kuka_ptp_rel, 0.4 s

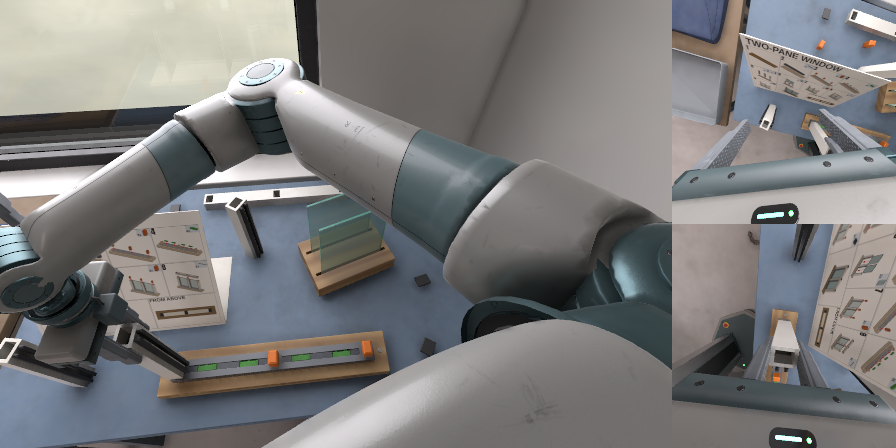R joints 82 -7 -99 99 81 -83 41, 428 174 238, 0 0 -100, 91 -42 0, 40. L joints 84 48 -72 101 89 -104 52, 609 299 402, 0 0 -100, 0 -100 0, 128. Torso joints 870. Base. Head -30 54. Camera 119 -34 806, 51 -30 -81, -50 -87 0

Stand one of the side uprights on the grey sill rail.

R: PTP_REL {A1 -0.67, A2 -0.08, A3 -0.63, A4 -0.30, A5 -0.87, A6 0.39, A7 -0.03}
R: GRIP(29.5)
